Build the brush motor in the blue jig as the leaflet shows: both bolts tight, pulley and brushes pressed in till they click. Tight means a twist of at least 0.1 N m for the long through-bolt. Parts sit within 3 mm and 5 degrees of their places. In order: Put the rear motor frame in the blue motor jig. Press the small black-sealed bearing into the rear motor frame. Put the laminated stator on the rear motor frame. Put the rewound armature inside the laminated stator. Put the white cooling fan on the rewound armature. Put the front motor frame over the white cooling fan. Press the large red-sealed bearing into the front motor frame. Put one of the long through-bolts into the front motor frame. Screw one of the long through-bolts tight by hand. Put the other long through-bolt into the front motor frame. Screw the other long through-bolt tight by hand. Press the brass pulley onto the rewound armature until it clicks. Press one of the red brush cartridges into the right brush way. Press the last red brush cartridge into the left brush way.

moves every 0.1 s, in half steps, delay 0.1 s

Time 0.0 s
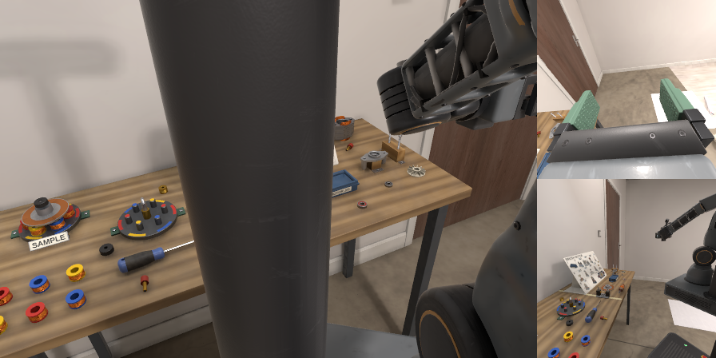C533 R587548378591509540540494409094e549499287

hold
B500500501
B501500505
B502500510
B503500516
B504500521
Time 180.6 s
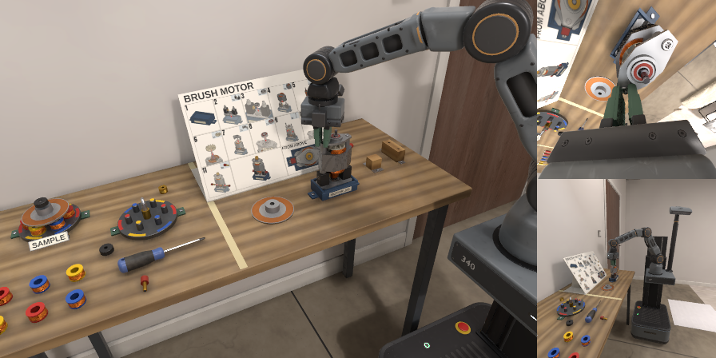C533 R527615466500600500592500461009e596542424

R489500511502620499500
R492500512502622499500
R495500515502622499500
R498500516502622499500
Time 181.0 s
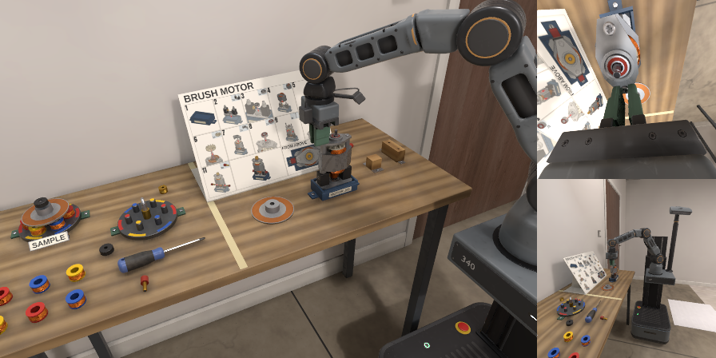C533 R525615468500600499529499404009e594543426

R500500515504614500500
R500500511503572501500
R498500505503528501500
hold
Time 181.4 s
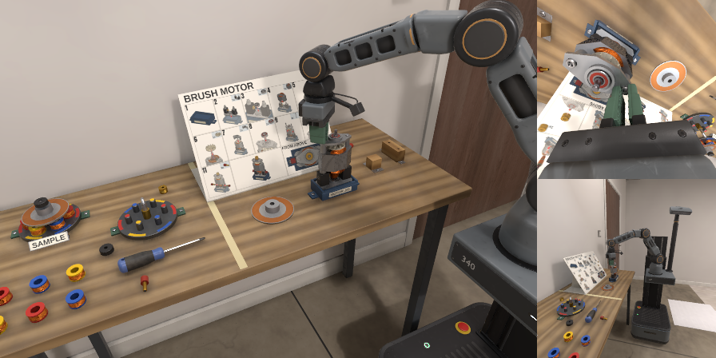C533 R526615470500600500456500410009e594544427

hold
R496500502500498500510
R498500501500498500504
R498500501501490502500
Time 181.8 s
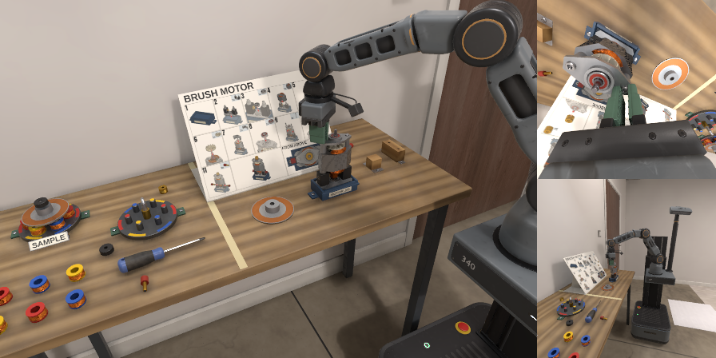C533 R525615470500600500454500411009e594544427

R496498495501450502500
R496496491498406501500
R499498487498382501500
R503500486498378501500
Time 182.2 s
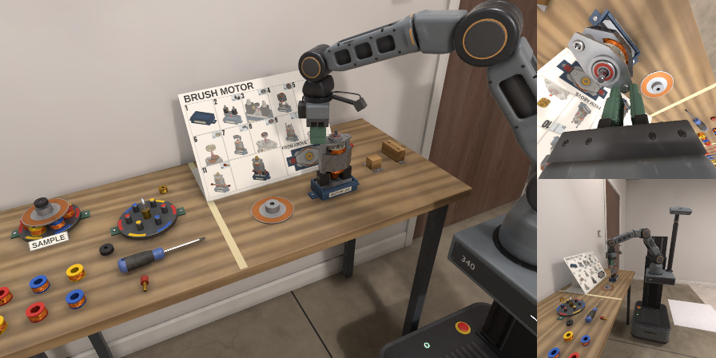C533 R525614469500600500499500400013e594544426

R505500487498378501500
R508500488498378501500
R510500492498378501500
R510502494498386501487
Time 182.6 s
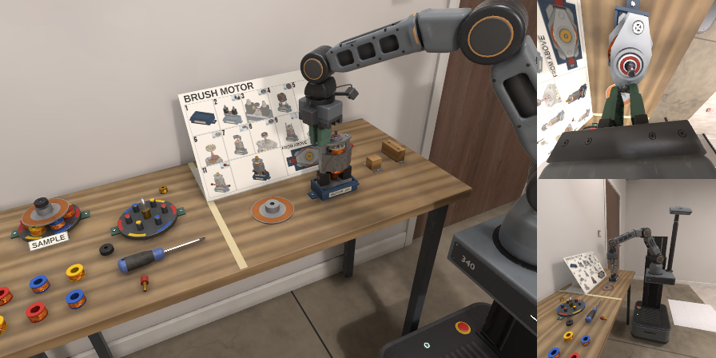C533 R526615467500600500577500436013e595542425

R507502495500428500500
R504500498501474502500
hold
R498500501500508500500
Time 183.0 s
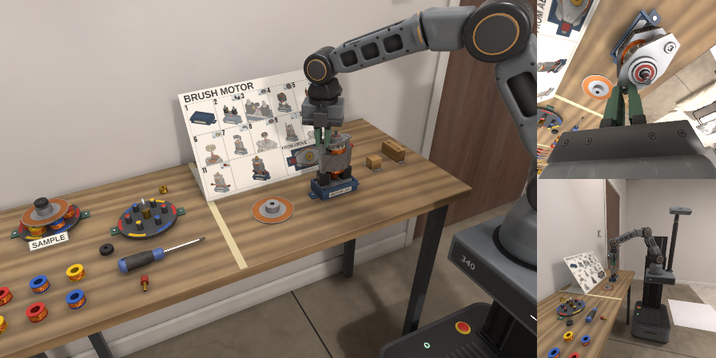C533 R527615466500600500597500474010e597541424

R494500502500550500500
R489500505502594499500
R489500509502616499500
R489500511502620499500
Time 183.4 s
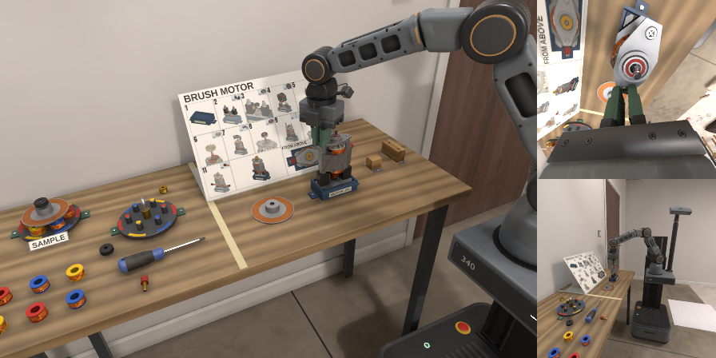C533 R526615467500600500575500434009e596542425

R492500512502622499500
R495500515502622499500
R497500514502622499500
R500500515502616499510
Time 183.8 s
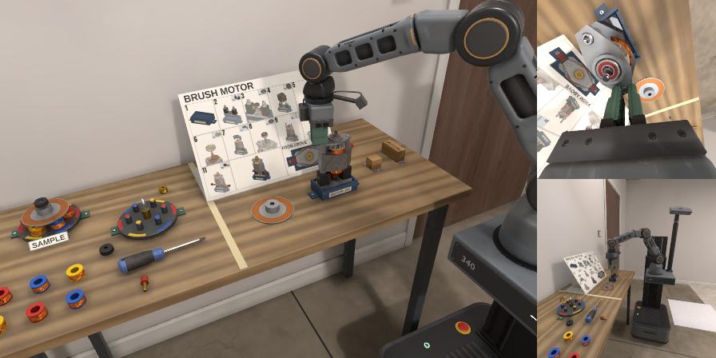C533 R525615469500600500497500400009e594543426

R500500511502574499504
R498500505502520499500
R497498497501454502500
R496496491498404501500
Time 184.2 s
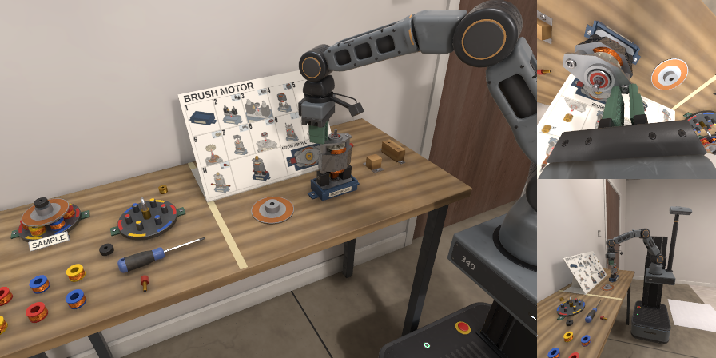C533 R525615470500600500459500409013e594544427

R500498485498382501500
R501500487498378501500
R505500487498378501500
R508500488498378501500
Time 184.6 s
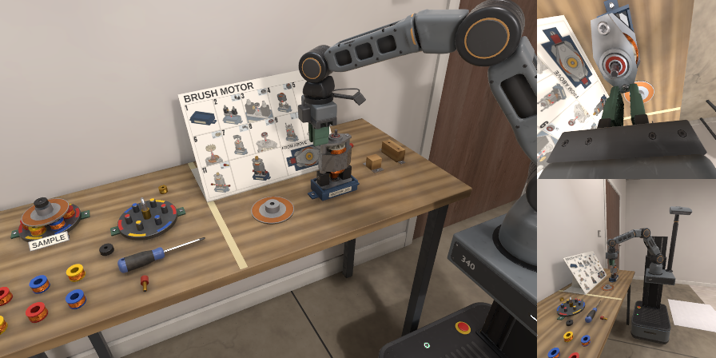C533 R525615468500600500542500409013e594543426

R511500489499378503500
R510502494499386503486
R507502497500428500500
R502500499500472500500
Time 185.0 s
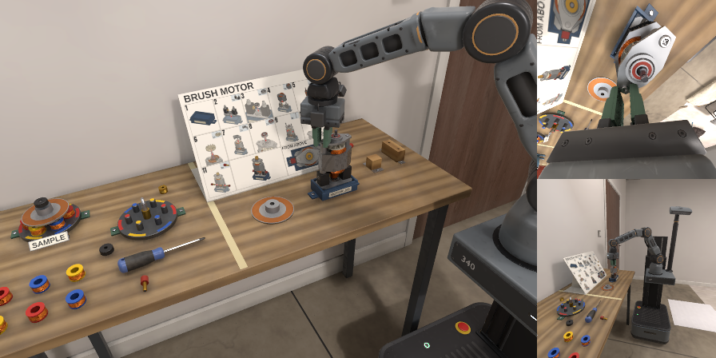C533 R527615466500600500595500470013e596541424

hold
hold
hold
R498500501500510500500
R494500502502550499500
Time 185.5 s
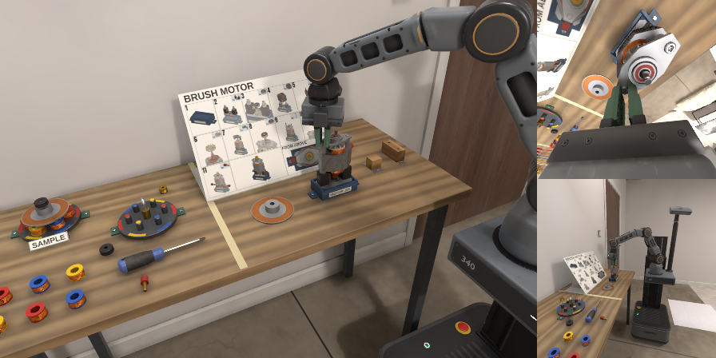C533 R527615466500600500597500475009e597541424

R489500505502594499500
R489500509502616499500
R489500511502622499500
R492500512502622499500
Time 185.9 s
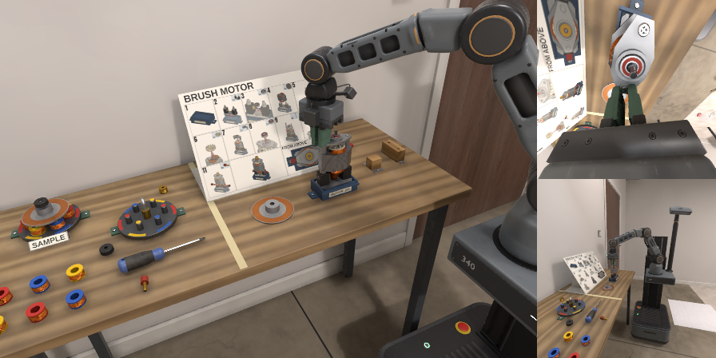C533 R526615467500600500568500426009e595542425

R495500515502622499500
R498500516502622499500
R500500515502614499510
R499500509502572499504
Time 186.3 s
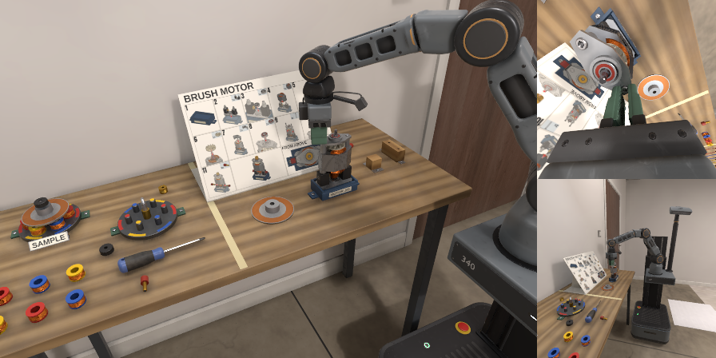C533 R525615469500600500485500401009e594544426

R499500503502520499500
R497498497501454502500
R496496491499404503500
R497496488498380501500
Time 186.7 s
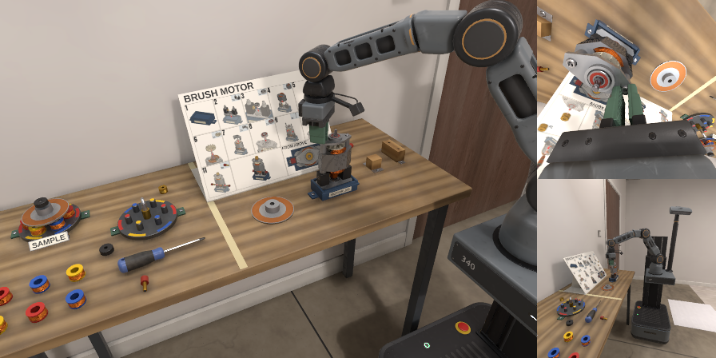C533 R525615470500600500467500406009e594544427

R499496487498376501500
R504498488498376501500
R508502488498378501500
R511502489498378501500
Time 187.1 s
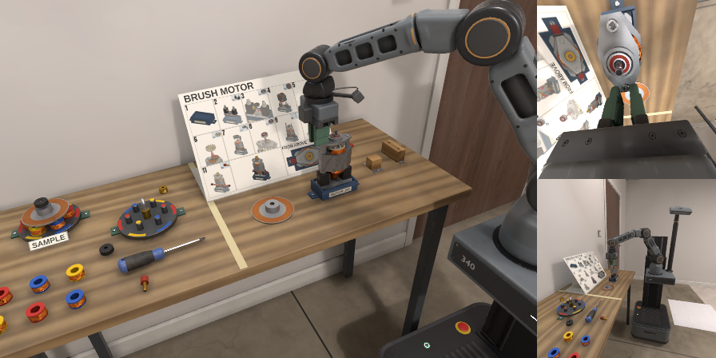C533 R525614467500600500552500415014e595543425

R510502494498388501486
R507502497498428501500
R502502499
R500502500500496500500
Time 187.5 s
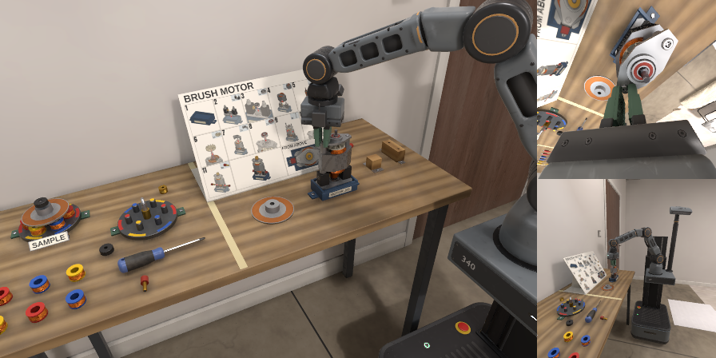C533 R527615466500600500596500473009e596541424

R498502501500508500500
R495502504502550499500
R490502506502596499500
R489502509502618499500
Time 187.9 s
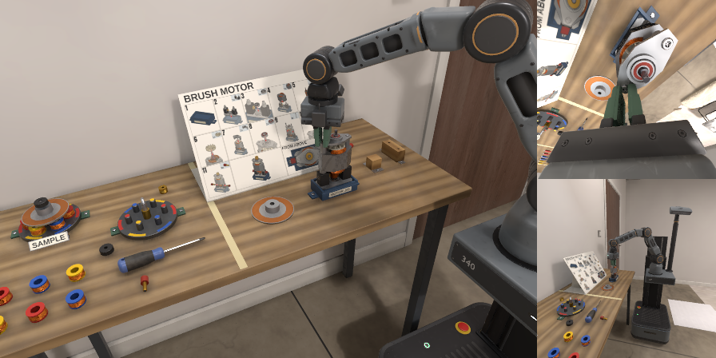C533 R527615466500600500592500461009e596542424

R490502513502622499500
R493502514502622499500
R495502515503622501500
R498500516503622501500
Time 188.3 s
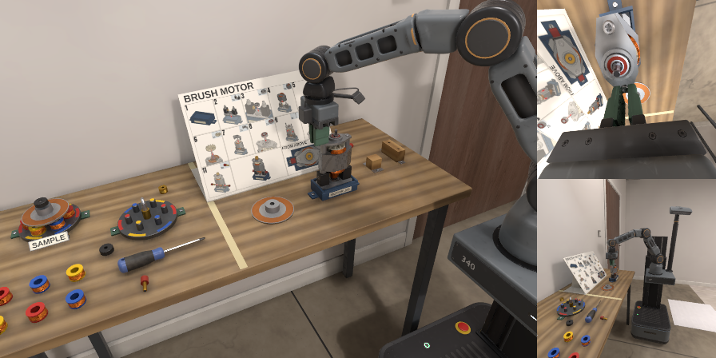C533 R525615468500600499529499404009e594543426

R502500514502614499500
R500500511502572499500
R500500504502528499500
hold
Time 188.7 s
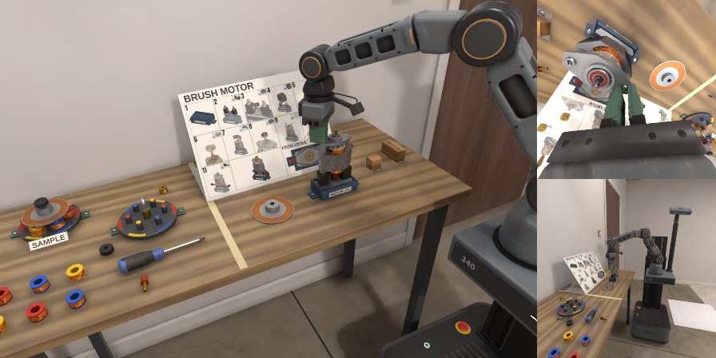C533 R525615470500600499456499410009e594544427

hold
R499500503500500500510
R499500503500500500504
R500500500500490500500
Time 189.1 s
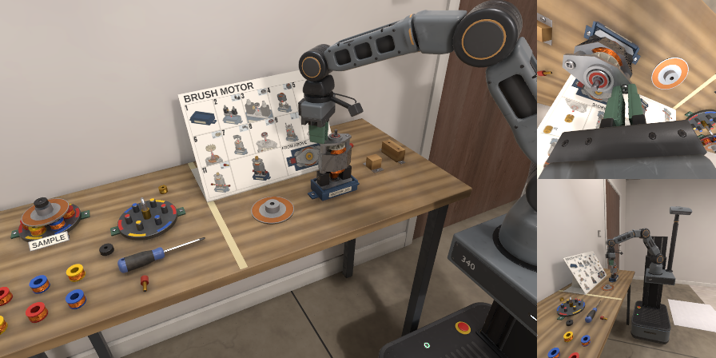C533 R525615470500600499454500411009e594544427

R498500494501450502500
R496498491501404502500
R499500487498382501500
R501502487498386501487
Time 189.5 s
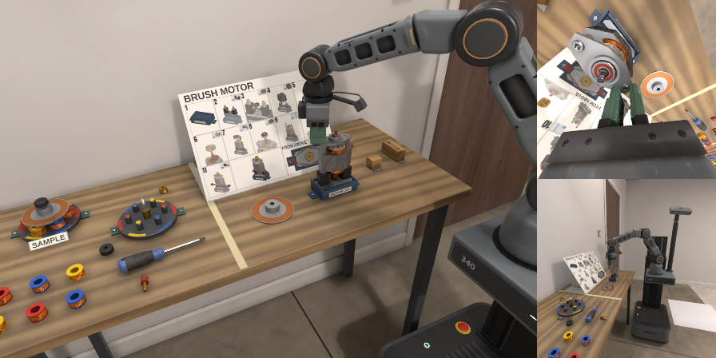C533 R525615469500600500499500400013e594544426

R501502493500428500500
R502500499500472500500
hold
R499500503500510500500
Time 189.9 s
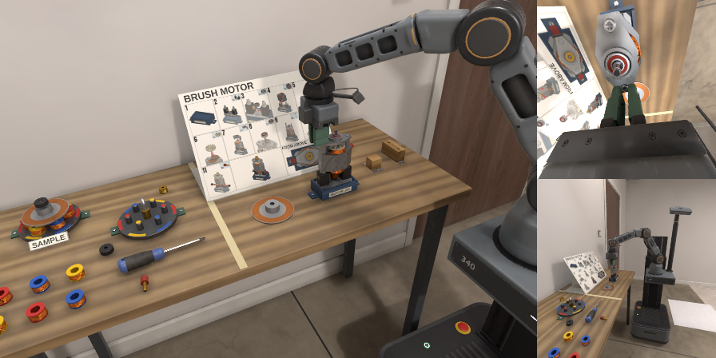C533 R525615467500600500541500409009e595543425

R499500507502552499500
R498500512502596499500
R500500515502618499500
R502502514502614499500
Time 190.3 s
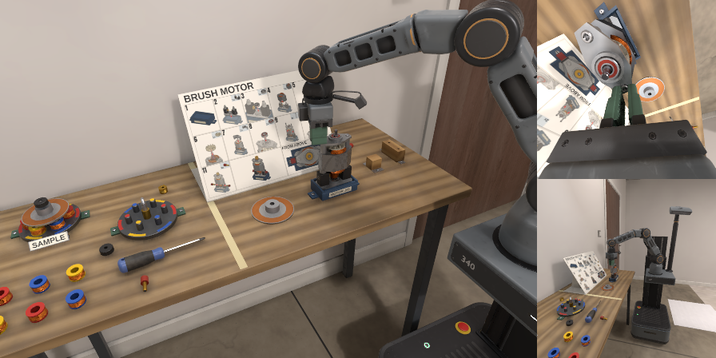C533 R525615469500600500496500400009e594543426

R502502510500572500500
R502500504500528500500
hold
hold
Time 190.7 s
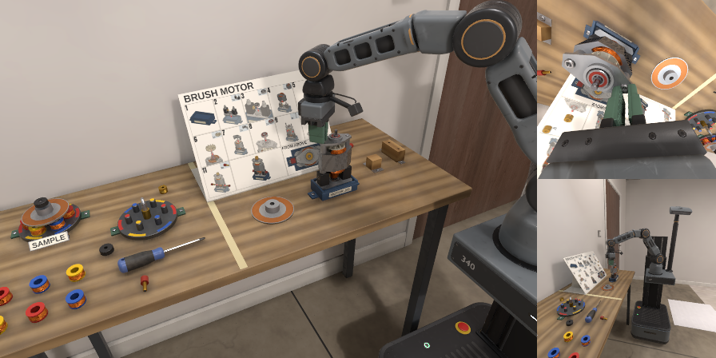C533 R525615470500600500454500411009e594544427

R501500502500500500510
R501500502500500500505
hold
hold
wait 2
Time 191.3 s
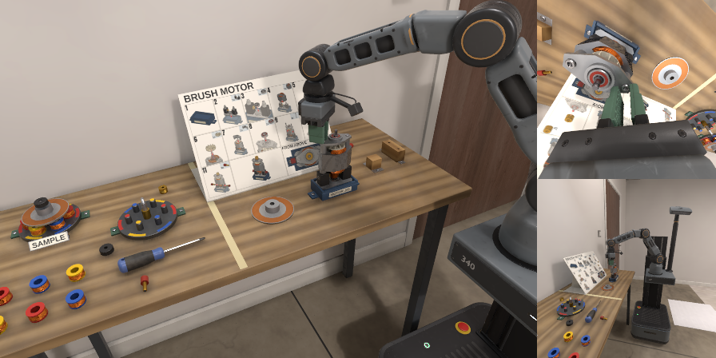C533 R525615471500600500454500411014e594544427

R499500498
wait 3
R500490500
R500476500
R500460500
R500450500
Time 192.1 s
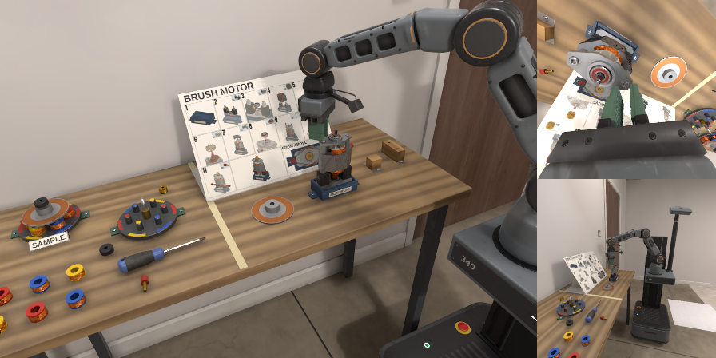C533 R525612471500600499454500411014e594544427

R500442500
R500442500
R498454501
R498470501
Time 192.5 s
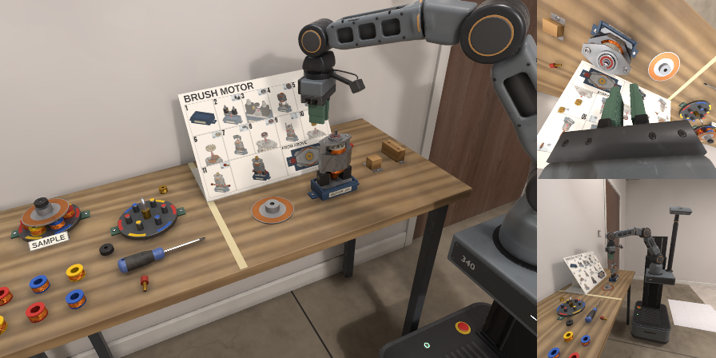C533 R525600470500600500454500411014e596542426

R500486500
hold
hold
hold
B503500500
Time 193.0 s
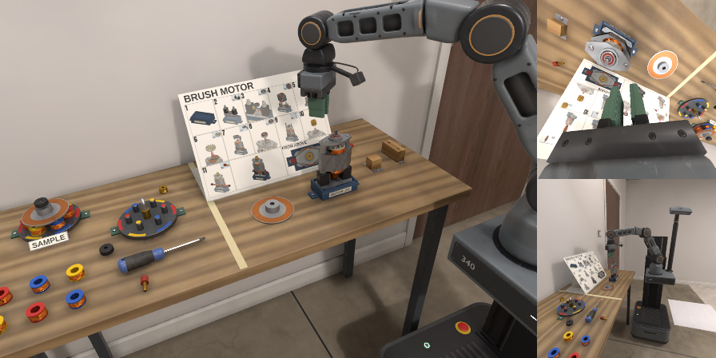C533 R525597471500600500454500411014e596542426

B512500499
B525500498
B538500498
B549500497
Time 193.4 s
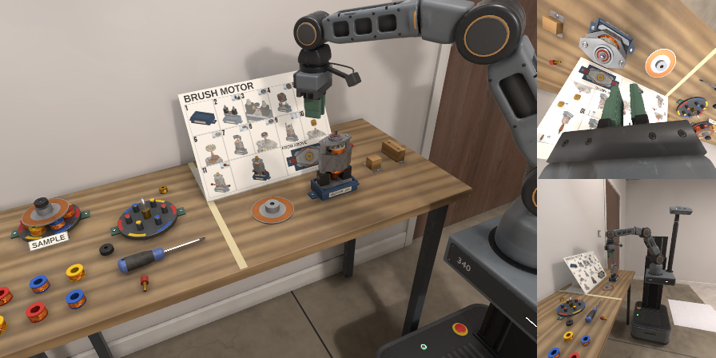C533 R521597469500600499454499411014e592542424

B557500497
B562500496
B564500496
B563500496
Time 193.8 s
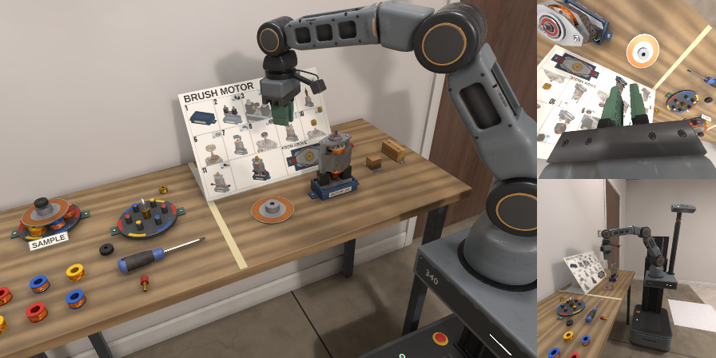C533 R500597461500600499453499411014e570542415

B558500496
B552500497
B541500497
B529500498
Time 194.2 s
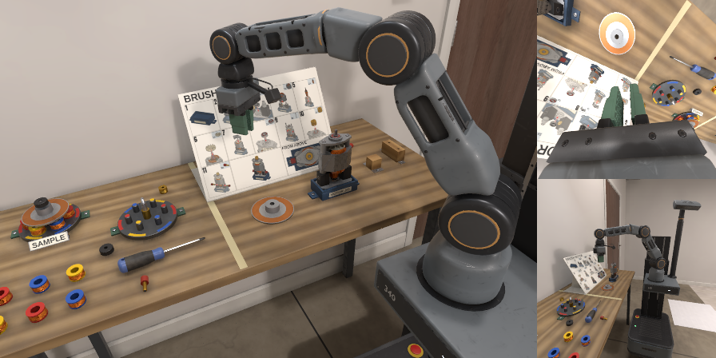C533 R477597453500600500453500412014e547542406

B516500499
hold
hold
hold
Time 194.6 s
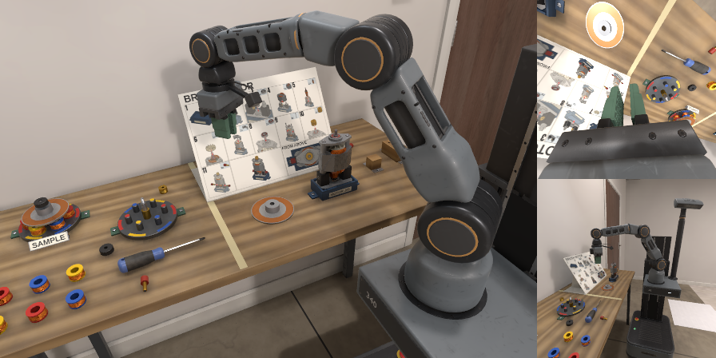C533 R470597450500600500452500412014e540542403

hold
R493504503503492497529
R486508508507482495500
R474514515513470490500
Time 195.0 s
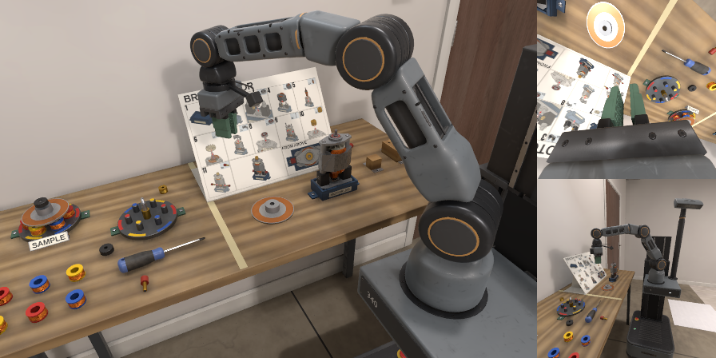C533 R470597450501600500454501411014e539543404

R465516521517460489500
R460518523520452485500
R459520526520450485500
R457520526522450485500
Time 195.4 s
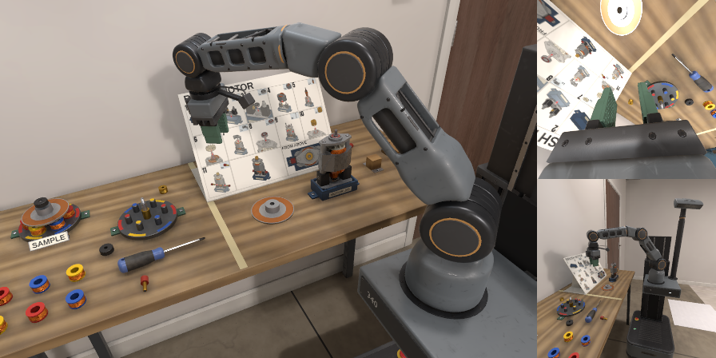C533 R463600454507599513481514403040e532548405

R455520527522450485500
R454520525522448485500
R456520525520450485500
R454520525520450485500
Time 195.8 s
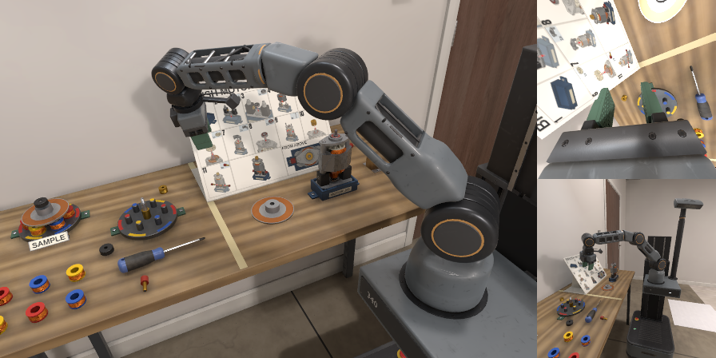C533 R454605460510594532520529406043e524556406

R454520525522448485500
R454518525522448485500
R453518523522450485500
R452520524522450485500
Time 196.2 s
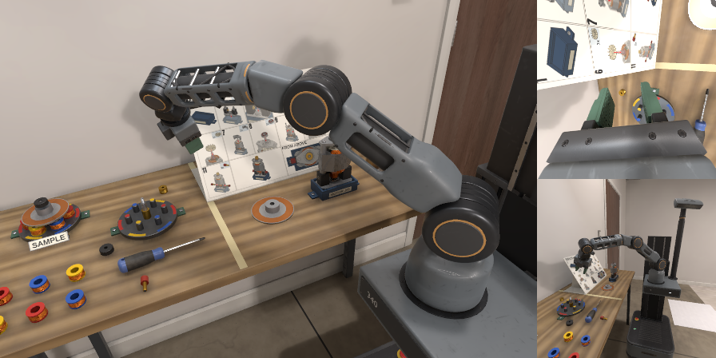C533 R444609465506587549556538426043e518563406

R452520524520448485500
R453520523520448485500
R455522521520450485500
R454528519522450485500
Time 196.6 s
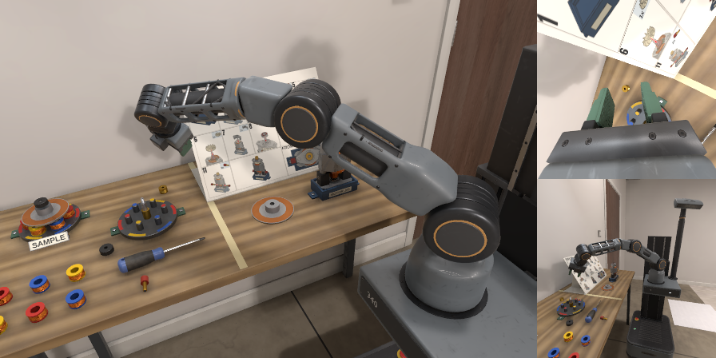C533 R434613470494578562582539459043e514568406

R456530518522448485500
R459532517520448485500
R464536517520450485500
R467540514520450485500
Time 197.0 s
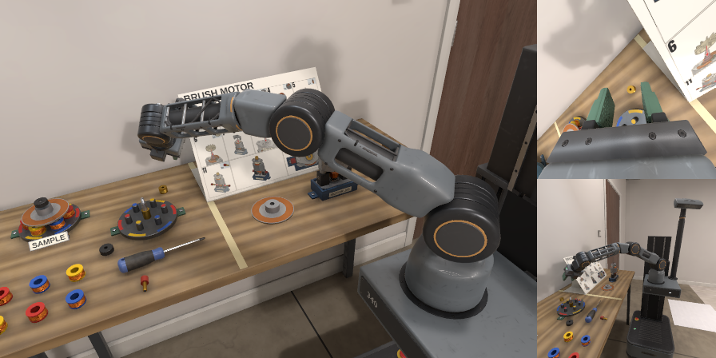C533 R424619474478569569595532498043e512572407

R470544510520448485500
R475546508520450485500
R481550506520450485500
R486548503518452486500
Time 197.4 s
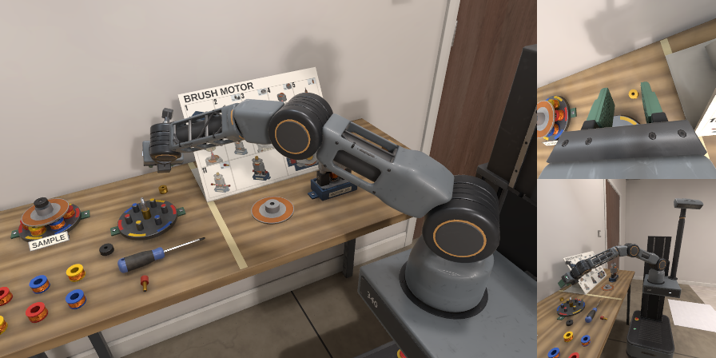C533 R418628476460562568591518537043e512575409

R491544499516454487500
R496536500513466490500
R497524499510478494500
R499512498505488496500
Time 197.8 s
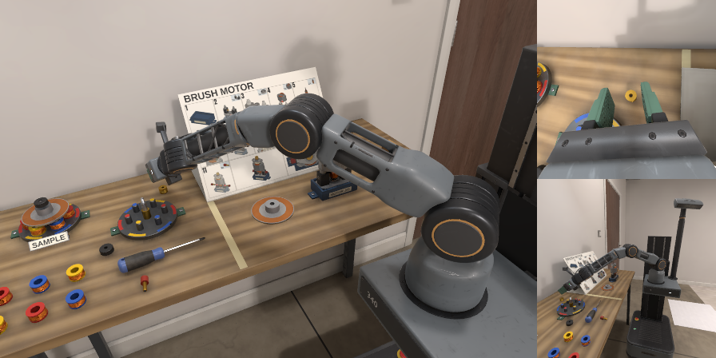C533 R415637477445558560576503565043e512576411

hold
hold
hold
R496510506
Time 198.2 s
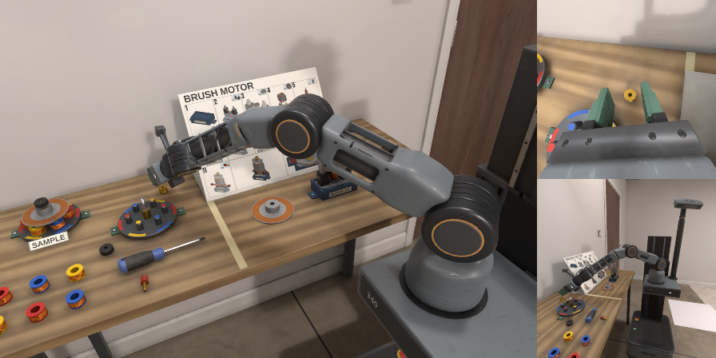C533 R415639477443558559572500570043e512577412

R492522512
R489534515
R487536516501502502500
R488532513
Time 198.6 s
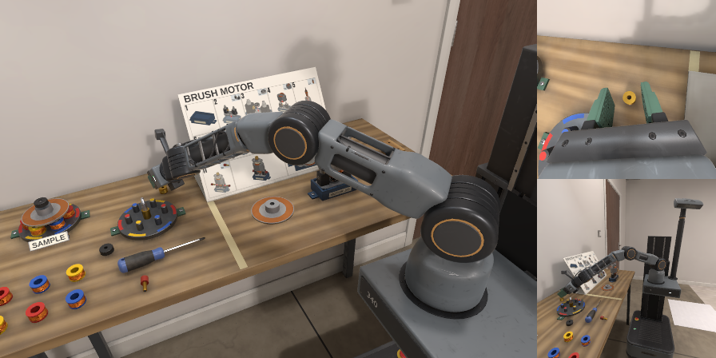C533 R414643479443558559572500569043e511581413

R491526510
R496518506
R497514503
hold
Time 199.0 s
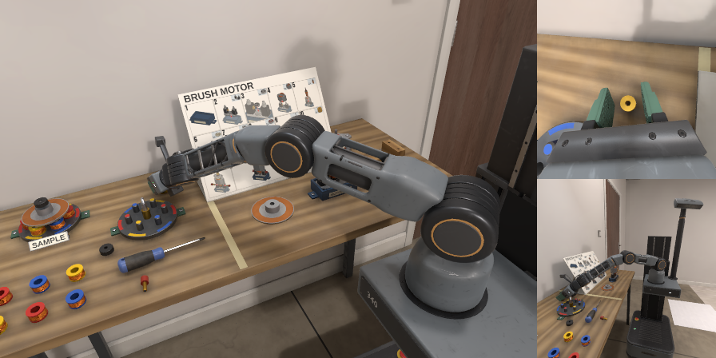C533 R412649481443557559573500569043e509589415

hold
hold
R500500500500500500460
R500500500500500500460
R500500500500500500460
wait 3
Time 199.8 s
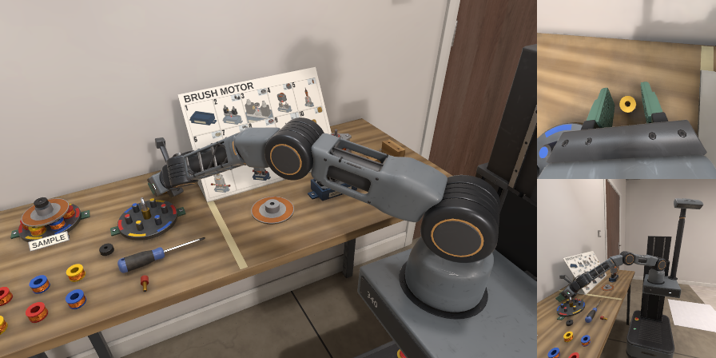C533 R411650481443557559573500569043e509590415

R500500500500500500460
hold
hold
hold
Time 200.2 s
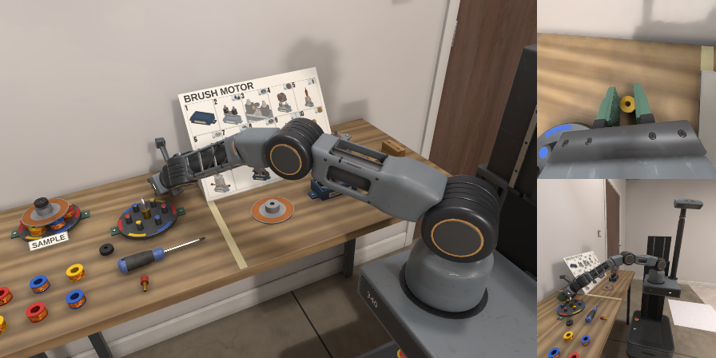C533 R411650481443557559573500569023e509590415

hold
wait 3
R500484500
R500466500500502500500
R503440501500508500500
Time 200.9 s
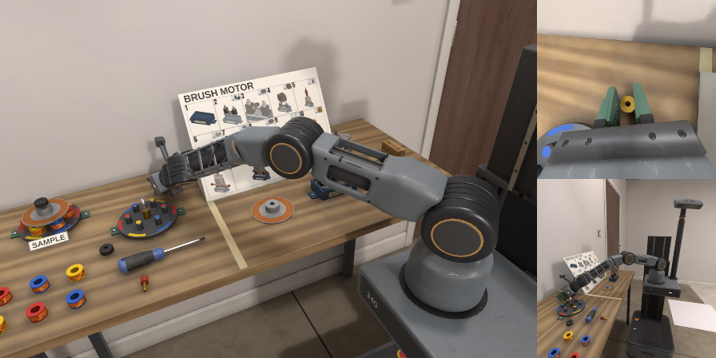C533 R411648481443557559573500569022e509589415

R503424501500514500500
R503402503500522500500
R503390503500528500500
R509392501500528500500
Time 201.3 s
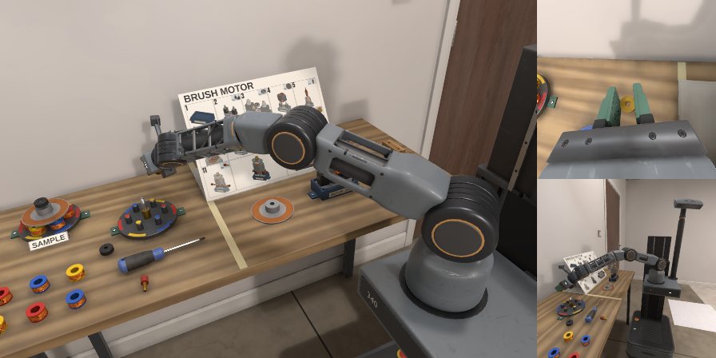C533 R412630482451557566581501559022e510583413

R518402501502526499500
R533414502502524499500
R545424499500524500500
R559442497500522500500
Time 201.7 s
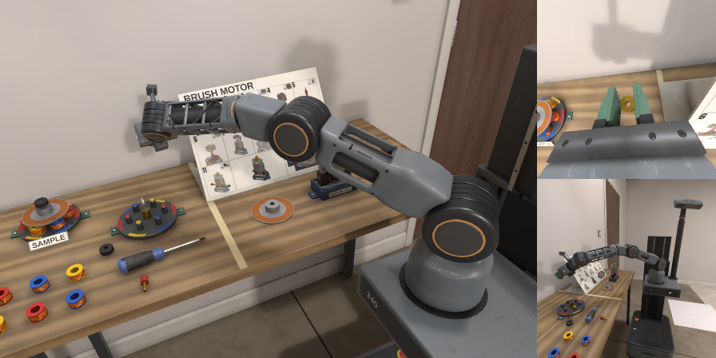C533 R417610482464557574590501543022e511577410

R570458497500522500500
R587472497500524500500
R604482494500526500500
R617490495499528498500
